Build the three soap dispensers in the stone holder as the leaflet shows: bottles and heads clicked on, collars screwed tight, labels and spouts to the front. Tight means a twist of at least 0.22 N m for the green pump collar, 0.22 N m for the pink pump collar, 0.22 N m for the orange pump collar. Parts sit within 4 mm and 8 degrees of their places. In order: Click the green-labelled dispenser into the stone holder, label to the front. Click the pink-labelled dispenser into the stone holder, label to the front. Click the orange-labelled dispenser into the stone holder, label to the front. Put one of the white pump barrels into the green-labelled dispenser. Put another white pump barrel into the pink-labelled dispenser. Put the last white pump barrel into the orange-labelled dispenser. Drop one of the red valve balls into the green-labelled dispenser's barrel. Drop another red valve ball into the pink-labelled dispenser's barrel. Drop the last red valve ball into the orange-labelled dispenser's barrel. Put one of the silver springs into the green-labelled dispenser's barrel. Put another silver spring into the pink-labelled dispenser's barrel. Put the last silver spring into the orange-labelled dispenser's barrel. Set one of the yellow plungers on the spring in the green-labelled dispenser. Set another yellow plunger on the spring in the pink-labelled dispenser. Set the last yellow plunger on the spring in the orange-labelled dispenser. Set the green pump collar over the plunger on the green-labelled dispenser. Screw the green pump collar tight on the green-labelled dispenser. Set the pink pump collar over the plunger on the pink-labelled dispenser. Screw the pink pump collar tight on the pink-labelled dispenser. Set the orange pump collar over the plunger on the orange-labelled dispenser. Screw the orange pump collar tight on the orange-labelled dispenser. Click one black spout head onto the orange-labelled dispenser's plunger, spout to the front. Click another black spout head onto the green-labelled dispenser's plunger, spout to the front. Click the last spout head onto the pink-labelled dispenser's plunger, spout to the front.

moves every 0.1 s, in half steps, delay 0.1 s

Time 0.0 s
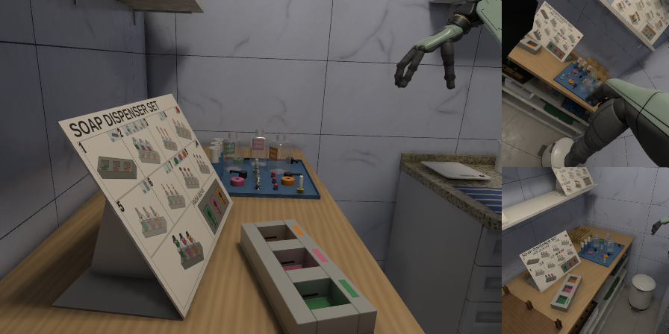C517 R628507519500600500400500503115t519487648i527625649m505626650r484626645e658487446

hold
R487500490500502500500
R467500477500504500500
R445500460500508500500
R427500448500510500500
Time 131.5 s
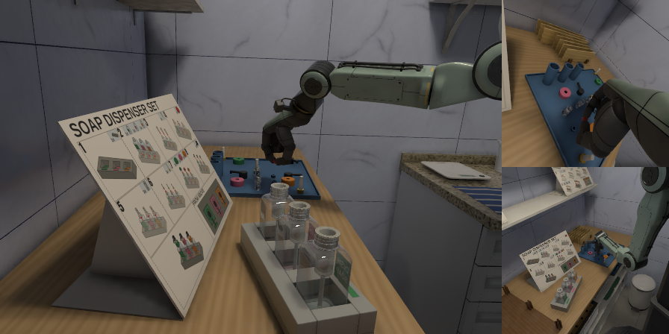C517 R519561481500600501448499586001t522539629i525566630m508552581r487550571e613497415

R493476402499462501500
R493476402499464501500
R493476402497464500500
R491476404497464500500
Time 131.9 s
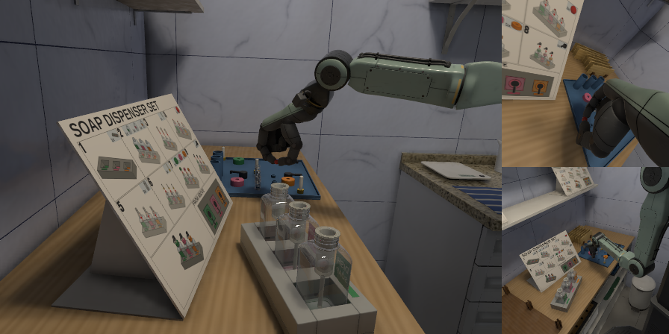C517 R518556460500600501427499569001t522539629i525566630m508552581r487550571e623497410

R493476402497462500500
R493476402497462500500
R493476402497464500500
R491474404499464499500t501504498i500498499m500501499
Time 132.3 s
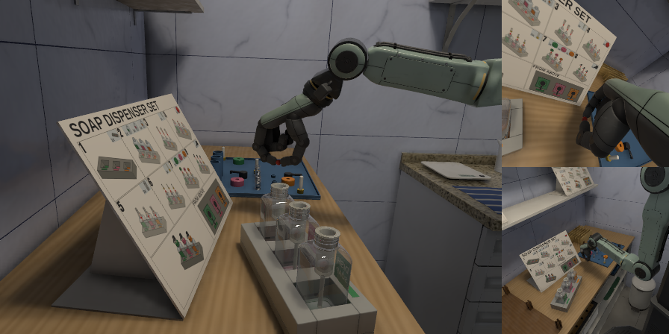C517 R516550439500600501411499546001t522539629i525565630m508552581r487550571e629497408

R493474402499464499500
R493476402497464500500
R494480404497464500500
R493488408497464500500
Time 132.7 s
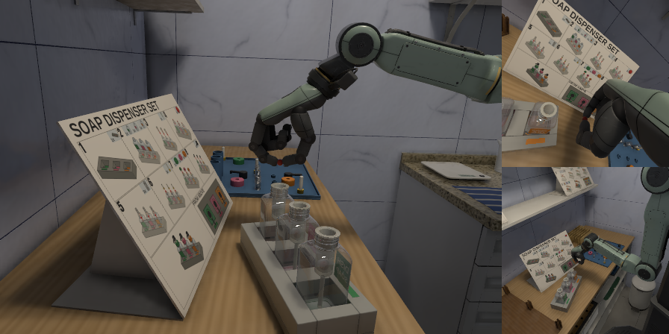C517 R515545418500600501402500521001t522540628i525566631m508553580r487550571e631497409

R494500421497468500500
R496522452497480500500
R498534483
R500524497
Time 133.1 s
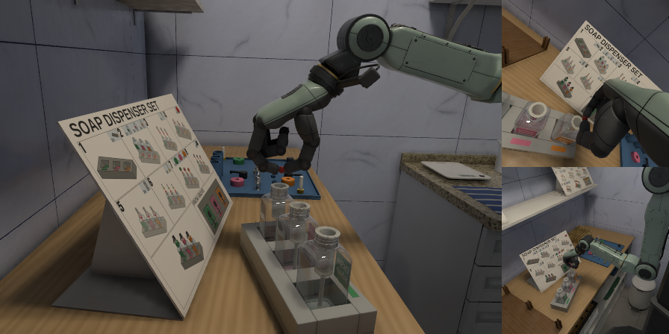C517 R514545402500600501400500500001t522540628i525566631m508553580r487550571e629497410

hold
hold
Rt501503499
R500502500t500501500i500499500
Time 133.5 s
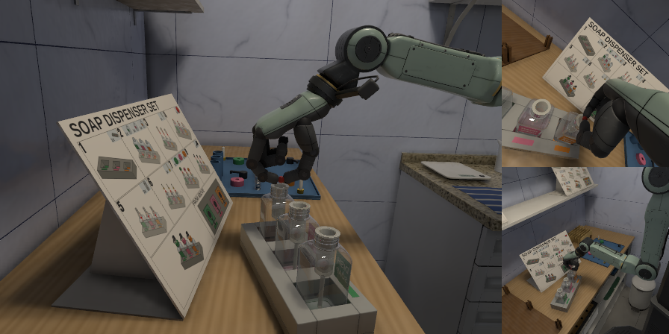C517 R514548402500600500400500499001t522540628i525566631m508553580r487550571e630497410

Rt499500500i500501500
R500504500t500499500
hold
R500502500t501499500i500501500
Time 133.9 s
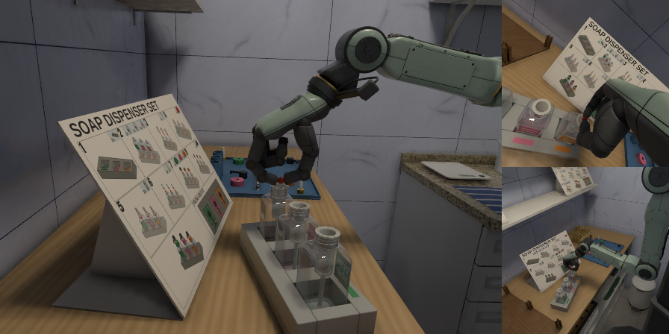C517 R514548402500600500400500499002t522539629i525567631m508553580r487550571e630497410

R500502500t500498500i500502500
Rt500495500i499506500m500500501r500500501
Rt500496500i499507500m500499505r500499504
Rt500499500m500499506r500499506
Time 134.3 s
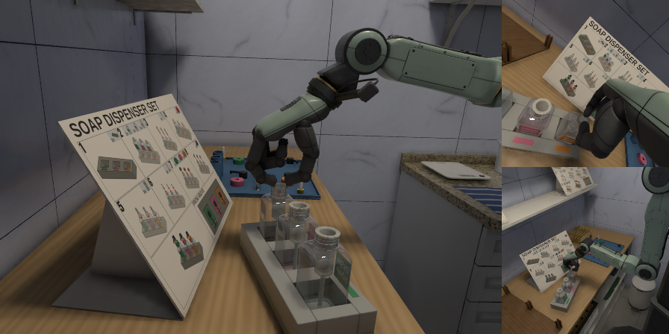C517 R514549402500600500400500499006t522536629i525570631m508553580r487550572e630497410

Rt500502500m499500506r500499506
Rt500503500m499500505
R500492500
R500468500m500500502r500500501
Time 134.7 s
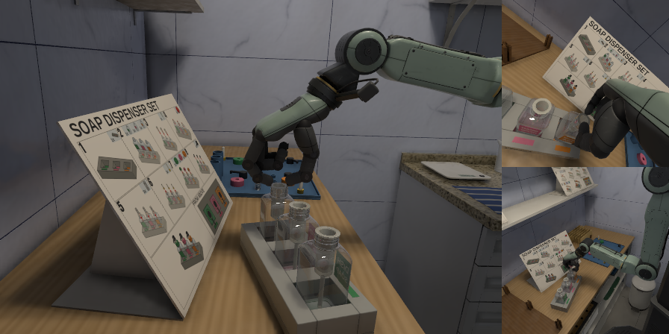C517 R514549402500600500400500499009t522536629i524575631m508553587r487548578e630497410

R498450510t500497500i500503500
R496458542500504500500t500495500i499505500
R495480573500506500500
R493506592500508500500t500498500
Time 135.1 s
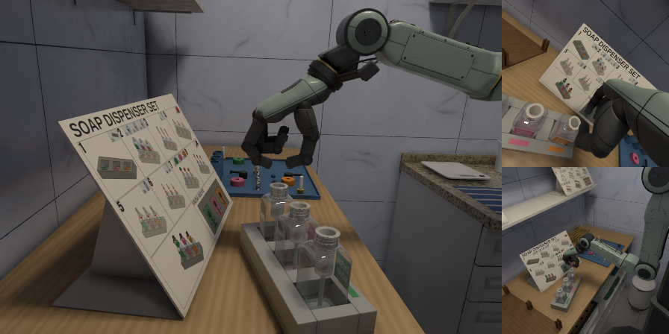C517 R514541406499600500400499500011t522535629i524578631m508553589r487548579e629497409

R492524599500508500500
R493530600501508499500
R496532600501508499500
R493532600501508501500
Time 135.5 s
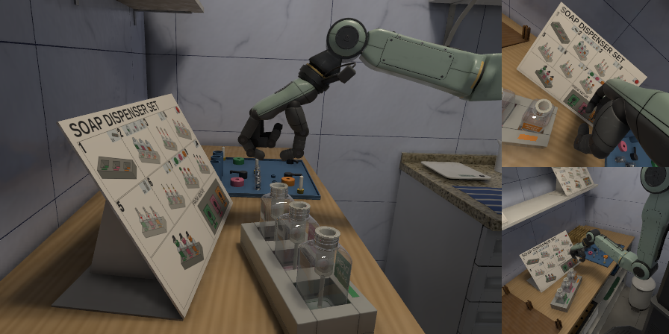C517 R512544427500600499400500506014t522533629i523580631m508553589r487548579e625497409

R493532600501508501500
R494532602503510500500
R494530602503510500500
R493530600503508500500
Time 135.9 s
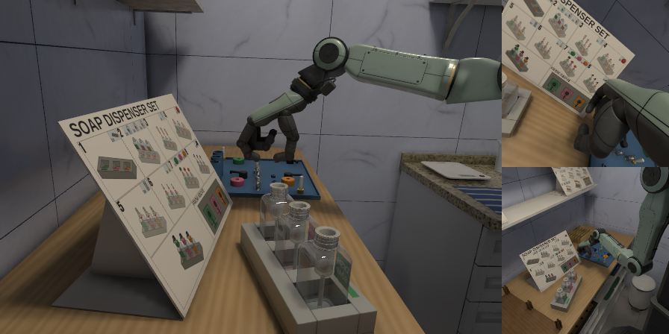C517 R511552449500600499401500512014t522533629i523580631m508553589r487548579e618497412

R493532600501508499500
R494532599501508499500
R493532597501508501500
R493536592501508501500
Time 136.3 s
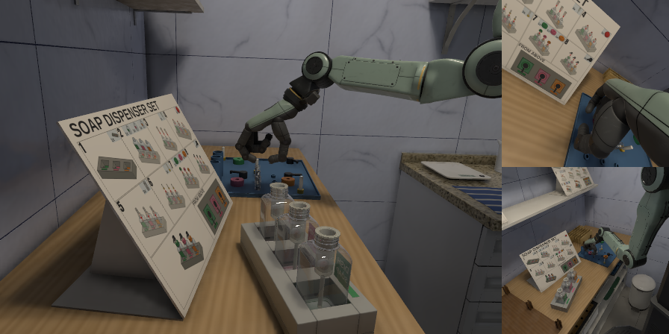C517 R509559471500600499402500518014t522533629i523580631m508553589r487548579e609496420

R495540576503508500500
R497542544
R500538514
R501522501
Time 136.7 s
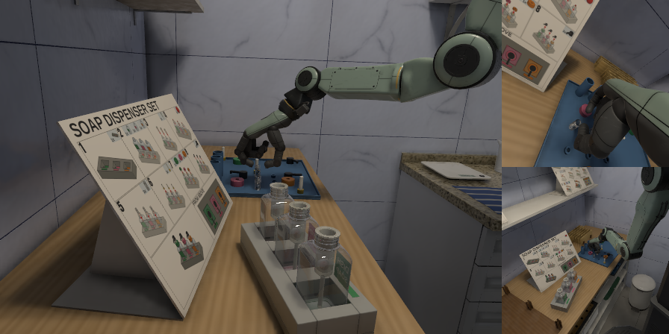C517 R508567488500600499403500523014t522533629i523580631m508553589r487548579e601493429

hold
hold
hold
R494514497
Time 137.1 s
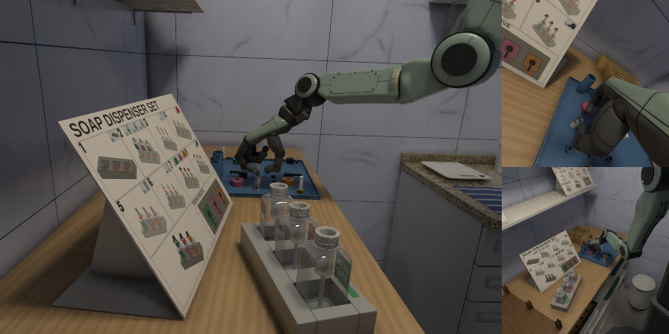C517 R508570488500600500403500523014t522533629i523580631m508553589r487548579e601493430

R490526495t500502500i500498499
R494526497t500505500i501494500
R499522499t500508500i501491500
R501514499t500508500i501495500
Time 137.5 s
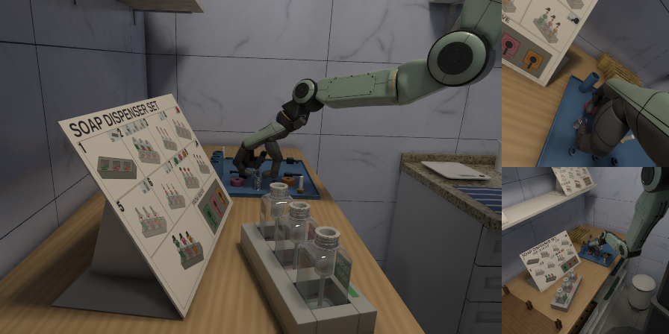C517 R507574487500600500403500523011t522535629i523578631m508553589r487548579e599492431

Ri501495500
Rt500496499i500498499m500500499
Rm500500497r500500497
Rt500499499i500496498m500500496r500500496
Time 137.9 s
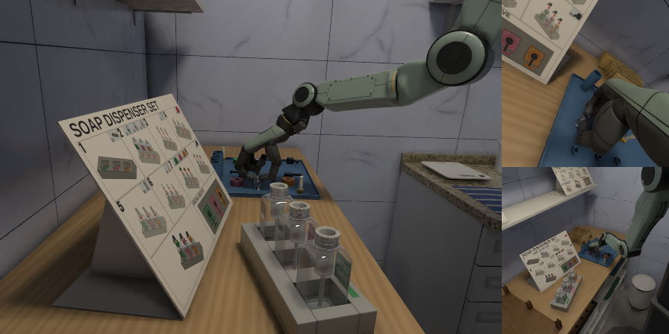C517 R507576487500600500403500523004t522540629i524573631m508553589r487548579e599492431

Rm500500496
Rm500500497r500501497
Rm500500497
R500494500
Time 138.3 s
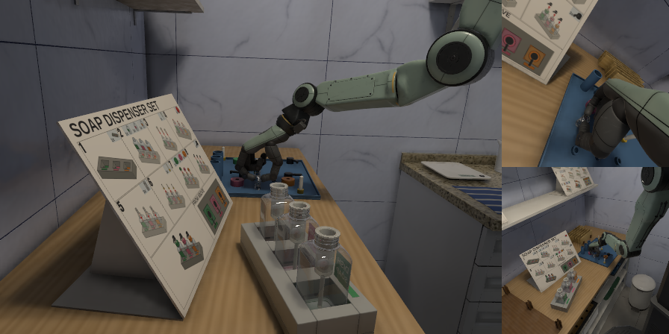C517 R507576487500600500403500523005t522537628i524570630m508553584r487549575e599492431

R500472500t500502499i500498500
R500446497r500500499
R502426476500498497500
R506420451499496493500
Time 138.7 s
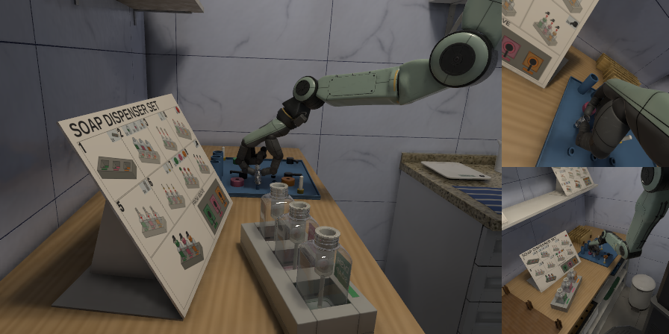C517 R507570487500600500403499523005t522538628i524570631m508553582r487549574e601493429

R509438422499494490500
R508460404499494490500
R511472396499492490500
R511474393499492490500
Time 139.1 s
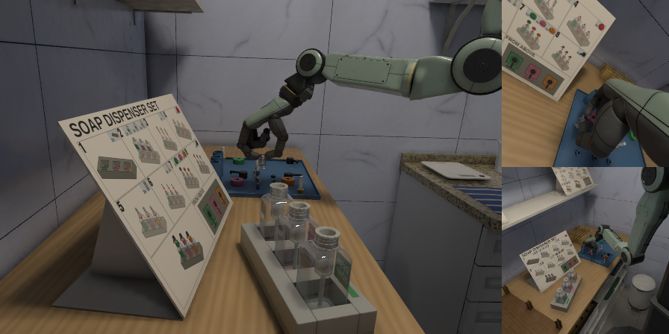C517 R509556472505600501402505520005t522538628i524570631m508553582r487549573e607495421

R512474393499494490500
R513474394499494490500
R513474394497492491500
R511476393496492490500
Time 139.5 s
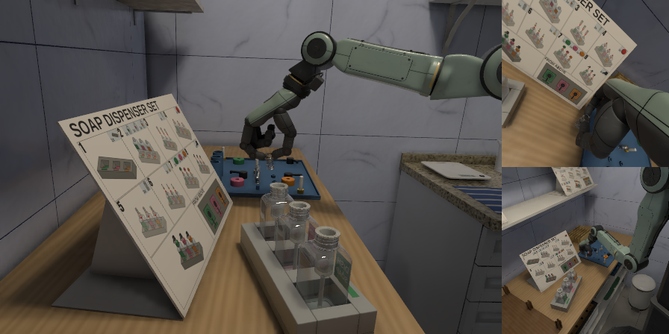C517 R512550449512599502402511515005t522538628i524570631m508553582r487549573e614497413

R511476393497492489500t501502500i501497499
R511474393497494489500
R511474393496494490500
R511474393496492490500
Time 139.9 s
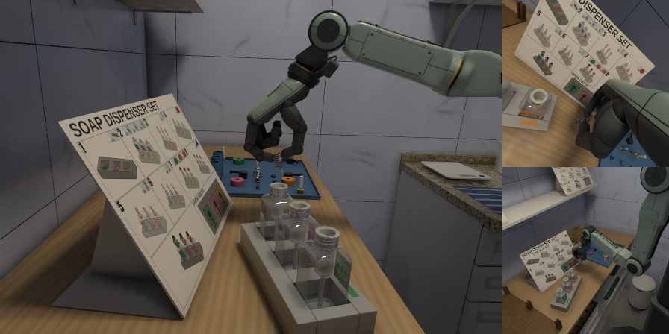C517 R515544426519598502402518510005t522537629i525570631m508553582r487549573e618497411

R511474393496492490500
R511476393497494489500
R511476393497494489500
R511474393496492490500
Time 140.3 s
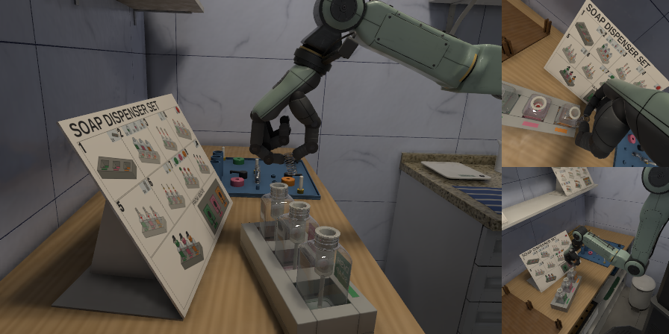C517 R518538403525597502403525505005t523537629i525570631m508553582r487549573e616497409

R511472393496492490500
R511474393496494490500
R511476393496494490500
R511484396496494490500
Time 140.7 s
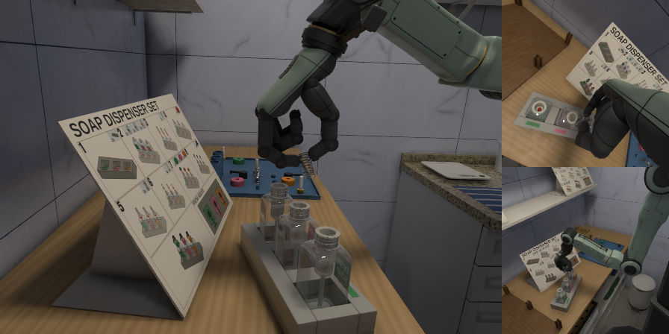C517 R521532380532595502405532500005t523537629i525570631m508553582r487549573e610496406

R508514410497494491500
R506546428497496491500
R504558460
R502550487
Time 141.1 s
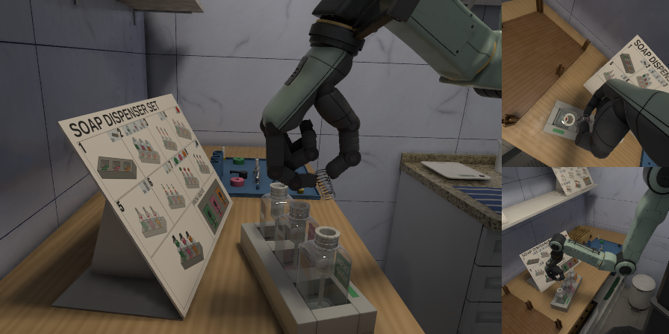C517 R524535360538593503408538496005t523537629i525570631m508553582r487549573e604495400

R501530499
hold
hold
R499502501497500503500
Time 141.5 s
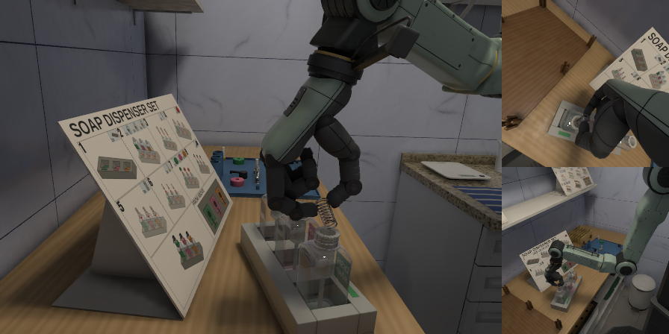C517 R524542359539592502408539496005t523537629i525570631m508553582r487549573e605495400

R499506501494500503500
R500508503
R500510503
R496508501
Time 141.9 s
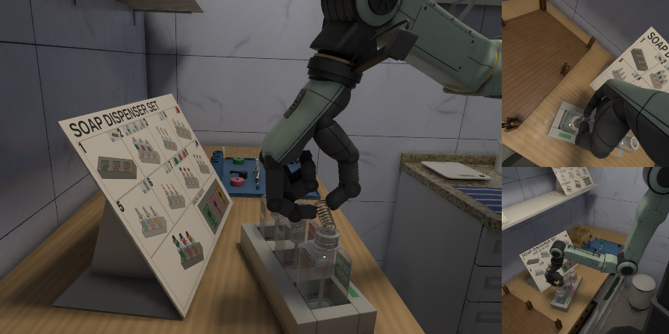C517 R524543359537593500407537495005t523537629i525570631m508553582r487549573e606495401

R493506498500500503500
R499504499498500516500
R508502500498500530500
R516502502499500537500
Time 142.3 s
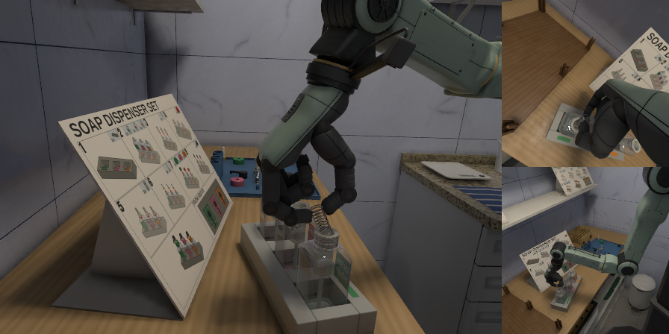C517 R523544359533594499406533494005t523537629i525570631m508553582r487549573e608496402

R516504502498502538500
R514506500498500538500
R514508500499500534500
R508512500498500521500
